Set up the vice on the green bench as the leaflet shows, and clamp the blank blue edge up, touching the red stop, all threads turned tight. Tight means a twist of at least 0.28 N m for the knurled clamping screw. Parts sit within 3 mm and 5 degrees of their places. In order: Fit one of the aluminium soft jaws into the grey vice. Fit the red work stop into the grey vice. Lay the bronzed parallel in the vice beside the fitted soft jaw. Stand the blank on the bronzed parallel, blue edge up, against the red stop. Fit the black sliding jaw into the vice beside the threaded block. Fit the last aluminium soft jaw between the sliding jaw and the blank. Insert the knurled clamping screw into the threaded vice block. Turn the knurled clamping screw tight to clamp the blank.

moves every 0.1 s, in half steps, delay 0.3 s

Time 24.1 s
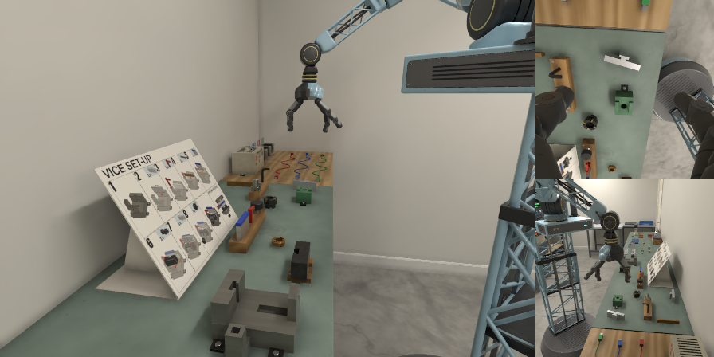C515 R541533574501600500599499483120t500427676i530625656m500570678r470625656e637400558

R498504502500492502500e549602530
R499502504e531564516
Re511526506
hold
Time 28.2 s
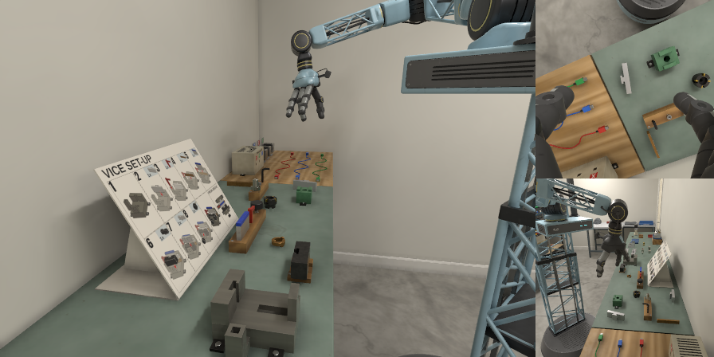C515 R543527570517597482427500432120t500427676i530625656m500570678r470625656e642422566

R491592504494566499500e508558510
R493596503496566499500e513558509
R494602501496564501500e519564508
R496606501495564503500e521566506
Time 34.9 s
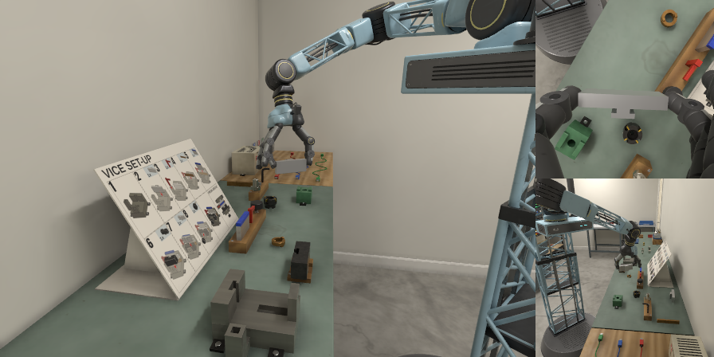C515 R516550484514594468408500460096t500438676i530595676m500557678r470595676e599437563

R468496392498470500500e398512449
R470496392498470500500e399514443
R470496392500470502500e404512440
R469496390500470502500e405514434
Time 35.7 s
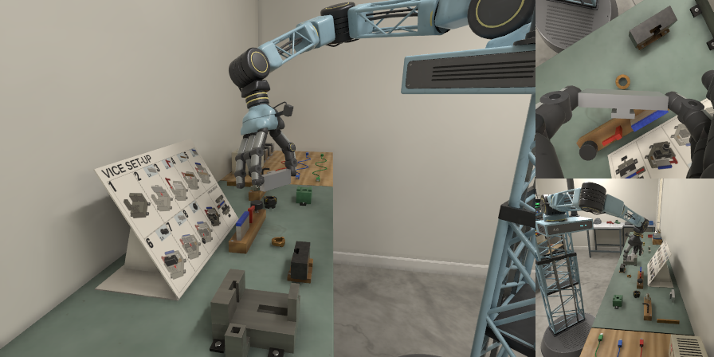C515 R504549441526594477434500425096t500438676i530595676m500557678r470595676e557442539

R471496390500474502500e422514407
R471498390498476502500e427516404
R472500393498476500500e432518399
R470496392500476502500e439512398
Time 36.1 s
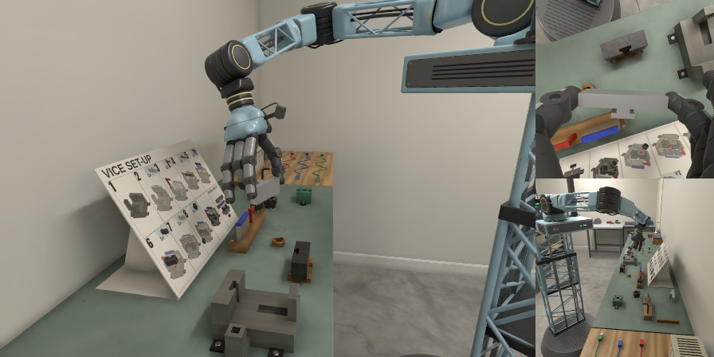C515 R497549418530594483451500413096t500438676i530595676m500557678r470595676e538445521

R470498392500478502500e444514393
R470496392500482502500e448514390
R472502393500482502500e455520389
R471504397498484502500e462518393
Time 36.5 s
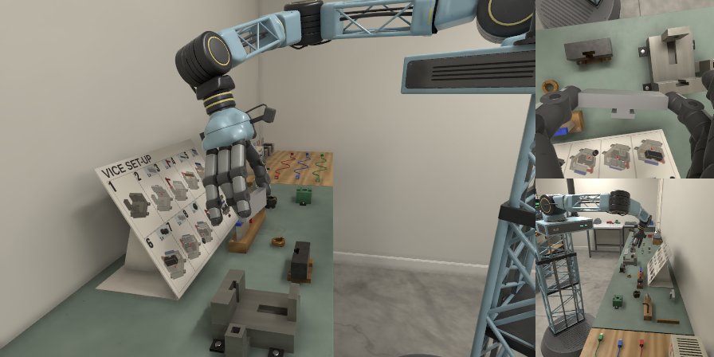C515 R491549394533594488467500406096t500438676i530595676m500557678r470595676e525449498

R479516418500488502500e472520413
R485520444500492502500
R493512474
hold
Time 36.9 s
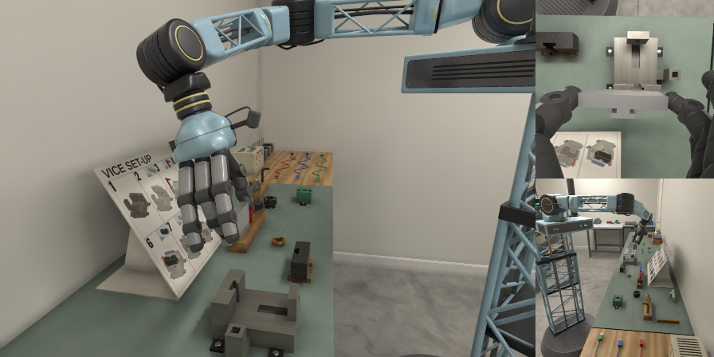C515 R486551373534594493479500402096t500438676i530595676m500557678r470595676e517453476

R502498502
hold
R502502500
R510516500
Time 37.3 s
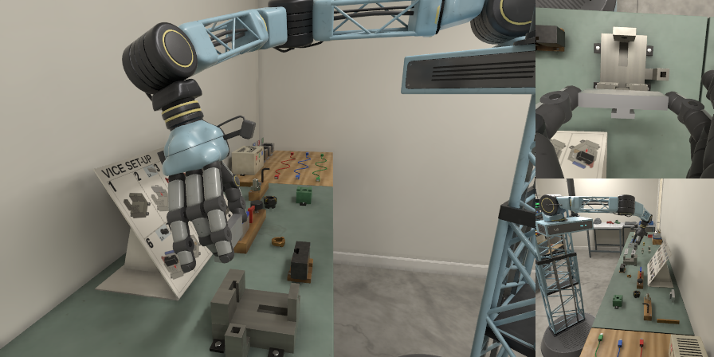C515 R485553370534594493480500402096t500438676i530595676m500557678r470595676e516455472

R518532500500498502500
R523548498499498504500e501528504
R521558498
R515556499500500502500
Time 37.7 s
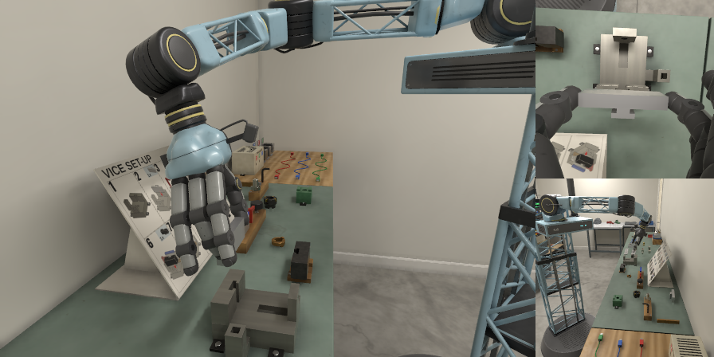C515 R487557370533594493481499402096t500438676i530595676m500557678r470595676e516456472

R506542501500500502500
R502522500
hold
R500498500
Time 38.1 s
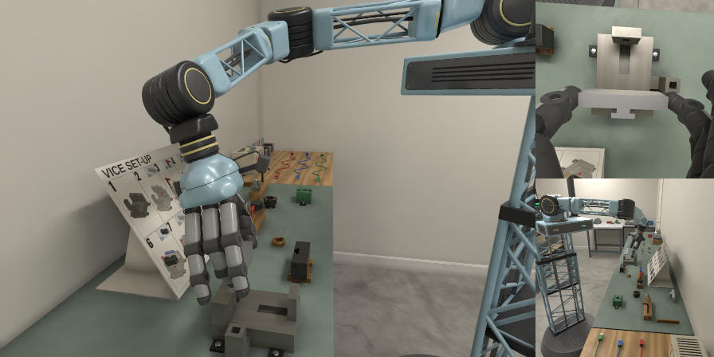C515 R490568369532595493481499402096t500438676i530595676m500557678r470595676e516462472

hold
R500498500
hold
R500500500
R500506500
R500508500
R502510500
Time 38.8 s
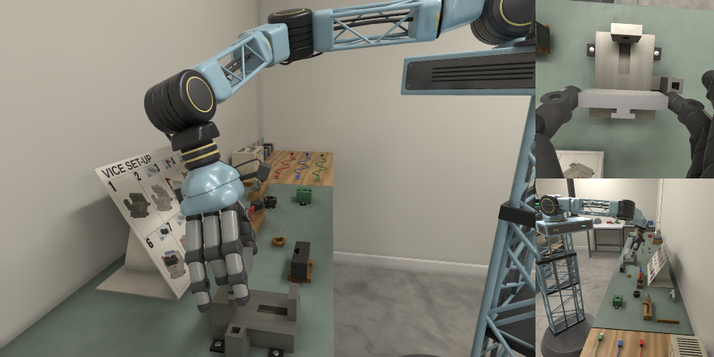C515 R489569369532595493481499402096t500438676i530595676m500557678r470595676e516462472

R502508500
R502508498e502514500
R500508500e502516500
R500512500e500506498
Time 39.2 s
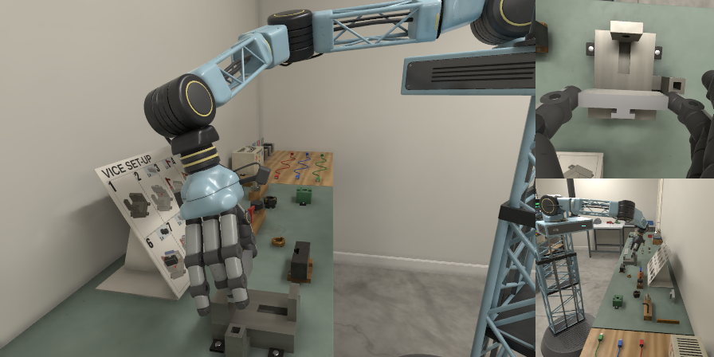C515 R490571369532595493481499402096t500438676i530595676m500557678r470595676e516463471

R500510500e502504502
R500508500e500508498
R500508500e500502498
R502510500e500506498
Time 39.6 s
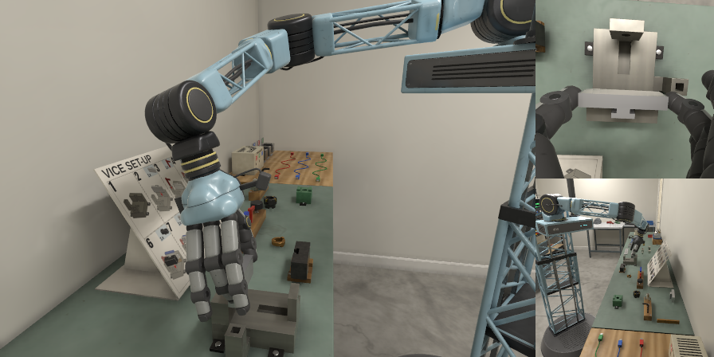C515 R489574369532595493481499402096t500438676i530595676m500557678r470595676e516466471

R500510500e500508498
R500508502
R502508500
R500508500
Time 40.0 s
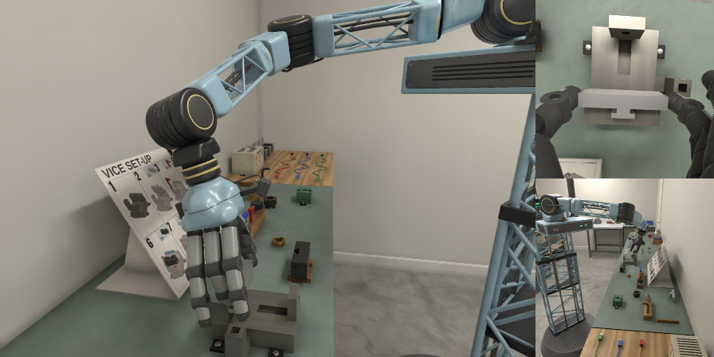C515 R490576369532595493481499402096t500438676i530595676m500557678r470595676e516467471

R500510500
R500510500
R502508502
R502508502
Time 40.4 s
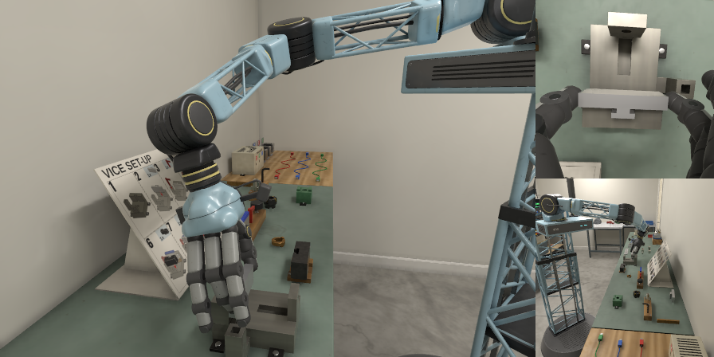C515 R489578369532595493481499402096t500438676i530595676m500557678r470595676e516469470

R500508500
R500510500
R500508500
hold
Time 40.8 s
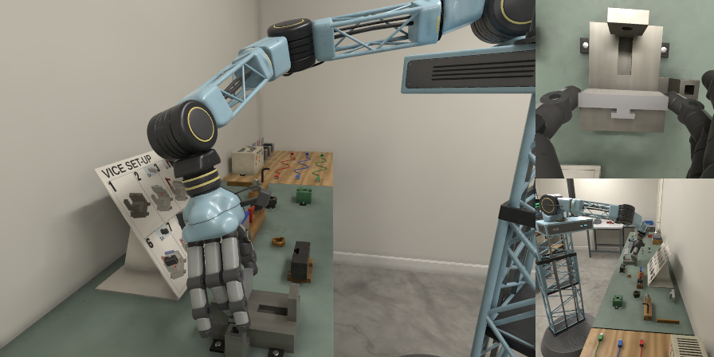C515 R490580369532595493481499402096t500438676i530595676m500557678r470595676e516470470

R500498500
hold
hold
hold
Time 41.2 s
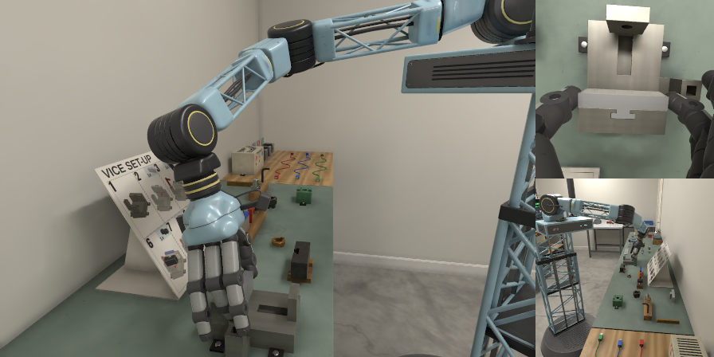C515 R490581369532595493481499402096t500438676i530595676m500557678r470595676e516470469

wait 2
R502502502t500507500m500489500
Rt500501500m500499500
Rt500499500m500501500
R500502500
Rt500499500
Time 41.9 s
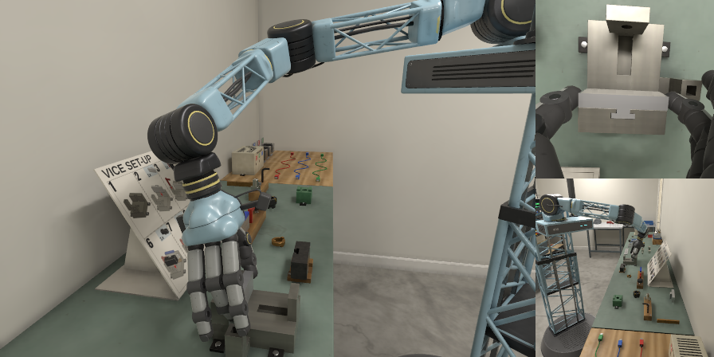C515 R490581369532595493481499402097t500438676i530595676m500558678r470595676e516470470

Rt500498500m500500501
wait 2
R502474500
R501448504498502502500t500490500i500530481m500500499r500530481
R500428520497512504500t500494500m500497499e508456553
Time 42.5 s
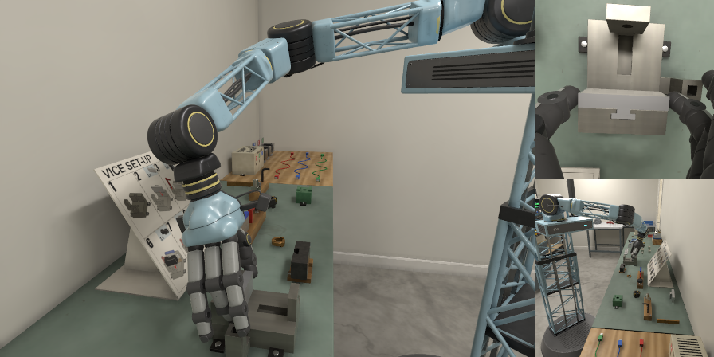C515 R489582369532595493481499402102t500435676i530595676m500560679r470595676e516470469

R502426543495522505500t500498500m500493499e518454583
R501442569493530507500t500504500m500490500e530454608
R502464584492534509500m500489500e540462618
R503482586494536509500m500488500e545472613
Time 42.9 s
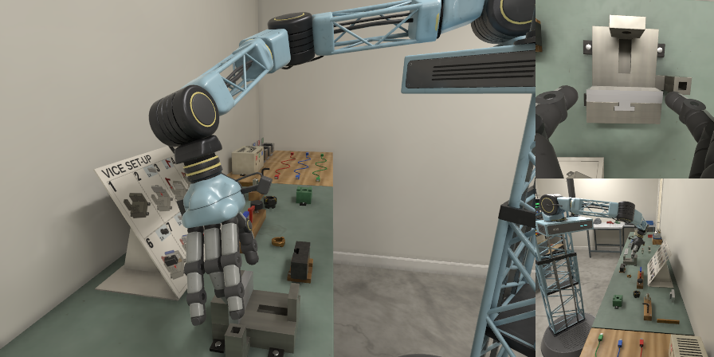C515 R489571372529595489475497403106t500430676i530620661m500558678r470620661e518461479

R502490582494536509500t500505499m500488500e547474605
R503496578494536509500t500508499m500488500e549478593
R503498576496534511500t500511500m500488500e549478583
R502500574498534512500t500512500m500488500e547478572
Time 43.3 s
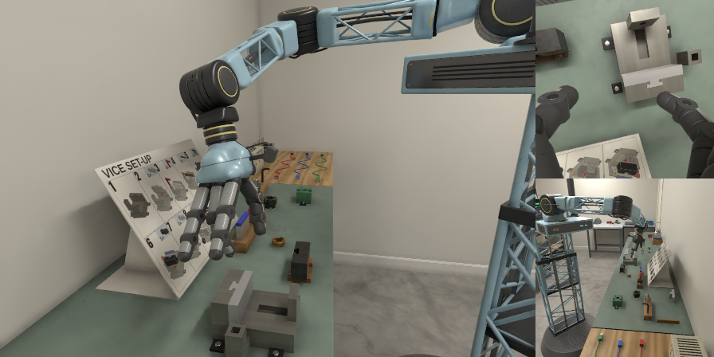C515 R489563388518596479452489413090t500433676i530625657m500546678r470625657e527454503

R503500570498536512500t500513500m500495500e548476569
R501498567498536512500t500511500m500495500e548472565
R503500566498534512500t500511500m500497500e546476556
R503500566500534512500t500511500e544480547
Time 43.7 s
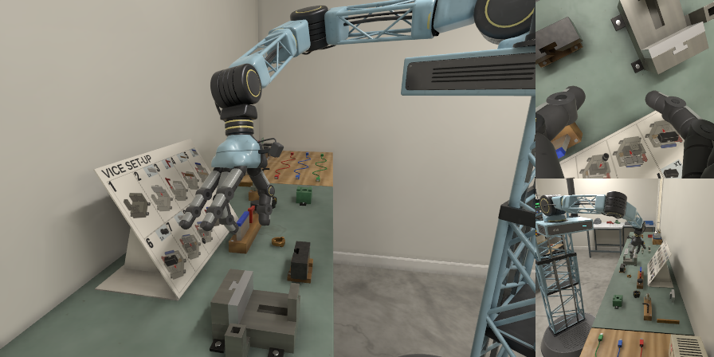C515 R489563404503596473432482429065t500444676i530625657m500532678r470625657e538449520

R503500566502536513500t500512500m500498500e544480547
R503500566502536513500t500512500e544492545
R502500564502536513500t500512500e544498545
R503502566504536513500t500503499i500499501m500493498r500499501e543508541
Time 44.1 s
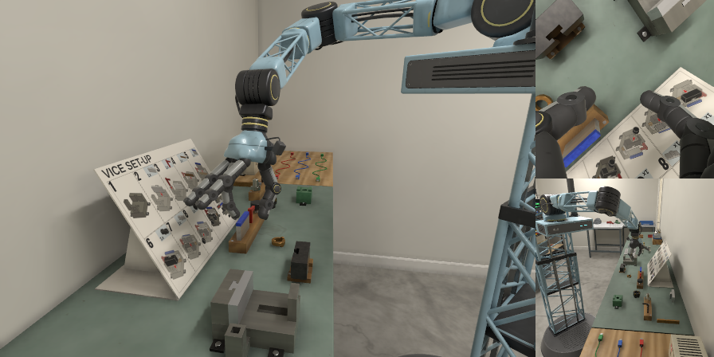C515 R489563420485595473416473452047t500458676i530625657m500528678r470625657e547444531

R503500566504534511500t500501500i500500499m500499500r500500499e545514541
R503502570504534511500t500502500i500499500m500501500r500499500e545520539
R502502572506536511500m500499500e544522537
R502502574508536512500t500507499i500497503m500492498r500497503e540524532
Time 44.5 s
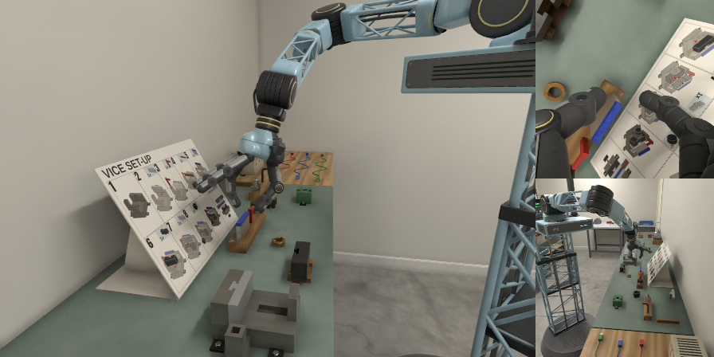C515 R489563433471594480410467472035t500466676i530625657m500525677r470625657e557445540

R501506578508536512500t500502500i500501500m500501500r500501500e541528530
R501512586508536510500t500502500m500504501e543530531
R501522588508534510500
R501536569509528508500m500503501
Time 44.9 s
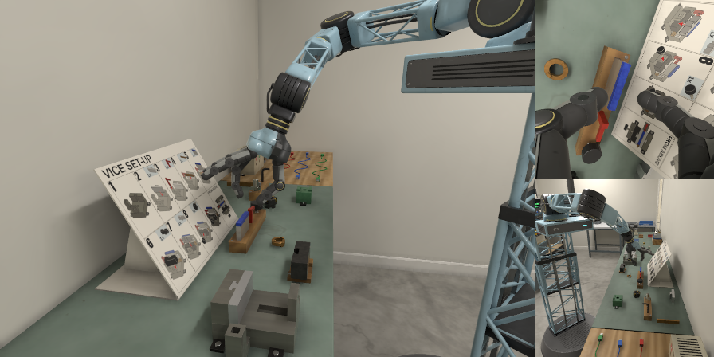C515 R489563448460591492409460495029t500470676i530623658m500522677r470623658e567451548

R501544547507522505500
R500532522506512503500
hold
R500502498
